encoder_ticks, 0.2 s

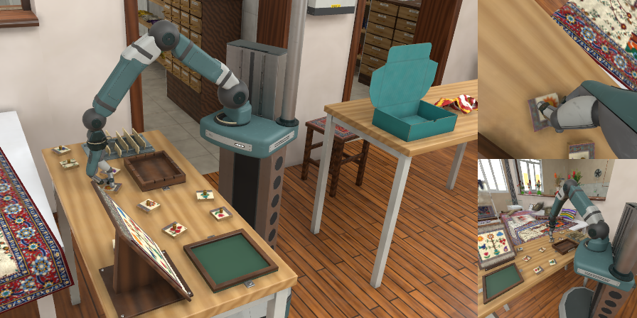R joints 29 43 100 37 -2, 475 -215 23, -54 27 -80, 71 -36 -60, 0, tips 51 52 114, 20 43 117, 5 41 112. Torso joints 630. Base. Camera 1399 936 864, -74 -49 -46, -58 82 5
2378,2533,3186,2473,2021,0,51,52,114,20,43,117,5,41,112,630,0,0,2048

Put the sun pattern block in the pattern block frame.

2378,2536,3186,2471,2022,0,51,52,114,20,43,117,5,41,112,630,0,0,2048
